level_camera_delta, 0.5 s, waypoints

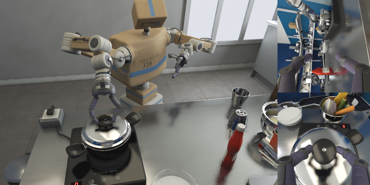R -131 529 594, 9 70 -71, -99 -1 -13, 48, tips 0 -31 146, 0 33 147. L 198 537 995, -44 17 -88, -8 97 23, 50, tips 0 34 146, 0 -33 147. Camera 715, 0 56 83, 100 0 0

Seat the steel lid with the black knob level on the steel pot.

R500512500500499500485t500523493i500466488 L500500500500500500501t500500500i500500500
